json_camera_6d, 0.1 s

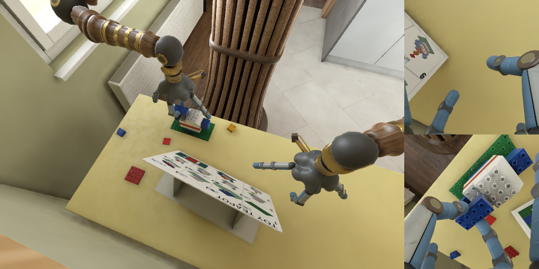R -93 -112 806, 1 46 89, -35 83 -43, 24, tips 0 -20 178, 128 0 172, 0 24 178, -116 0 177. L 326 162 664, 0 45 89, 35 -83 42, 75, tips 0 47 179, 145 0 159, 0 -48 178, -146 0 158. Base. Camera 1493, 0 -46 -89
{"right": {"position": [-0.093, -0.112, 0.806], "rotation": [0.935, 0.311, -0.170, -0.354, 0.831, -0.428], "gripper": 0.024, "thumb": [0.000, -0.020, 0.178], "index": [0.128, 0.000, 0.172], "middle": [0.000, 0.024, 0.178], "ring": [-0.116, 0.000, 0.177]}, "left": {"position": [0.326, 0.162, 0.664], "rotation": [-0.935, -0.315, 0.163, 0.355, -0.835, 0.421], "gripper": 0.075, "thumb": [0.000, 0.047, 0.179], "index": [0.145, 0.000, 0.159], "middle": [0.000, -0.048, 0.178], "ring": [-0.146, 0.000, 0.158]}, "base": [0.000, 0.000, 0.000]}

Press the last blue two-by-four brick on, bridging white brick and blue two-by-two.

{"right": {"position": [-0.093, -0.107, 0.817], "rotation": [0.935, 0.311, -0.169, -0.354, 0.831, -0.428], "gripper": 0.010, "thumb": [0.000, 0.006, 0.160], "index": [0.128, 0.000, 0.172], "middle": [0.000, -0.015, 0.148], "ring": [-0.116, 0.000, 0.177]}, "left": {"position": [0.326, 0.162, 0.664], "rotation": [-0.935, -0.314, 0.164, 0.355, -0.835, 0.421], "gripper": 0.076, "thumb": [0.000, 0.048, 0.178], "index": [0.146, 0.000, 0.157], "middle": [0.000, -0.048, 0.178], "ring": [-0.145, 0.000, 0.158]}, "base": [0.000, 0.000, 0.000]}
